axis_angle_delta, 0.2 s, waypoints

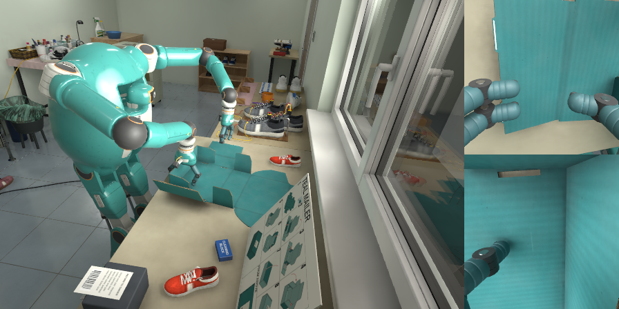R 353 -44 780, -6 0 -100, -100 2 6, 65, tips 0 -41 143, 12 41 143, -12 41 143. L 419 278 825, 0 -12 -99, -2 -99 12, 42, tips 0 32 130, 12 -27 128, -12 -26 128. Base. Camera 801 -932 1476, -23 84 -49, 95 30 6

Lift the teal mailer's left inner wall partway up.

right position: -0.3 -0.2 -1.4; rotation: -0.15 0.99 0.05 2.5; gripper: 6.8; thumb: 0.0 -0.3 0.2; index: 0.0 0.0 0.0; middle: 0.0 -0.1 0.0
left position: 0.2 2.7 -3.7; rotation: -0.88 0.22 0.43 0.3; gripper: 4.1; thumb: 0.0 -0.1 0.0; index: 0.0 0.0 0.1; middle: 0.0 0.0 0.1
base: 0.0 0.0 0.0
